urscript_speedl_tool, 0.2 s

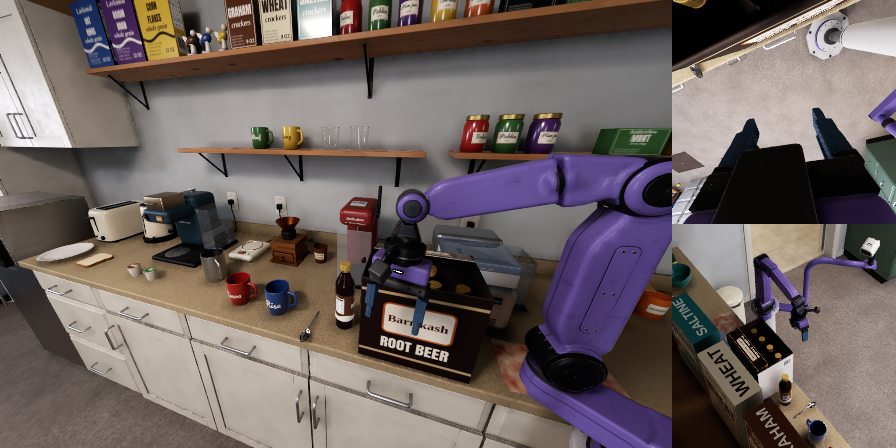R 108 317 337, -7 100 -6, 88 3 -47, 77. Camera 566, 0 36 93, 100 0 0

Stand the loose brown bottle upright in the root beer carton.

speedl(in_tool([0.058, -0.069, -0.121, 0.13, 0.61, -0.11]), a=5)
rq_move(79)
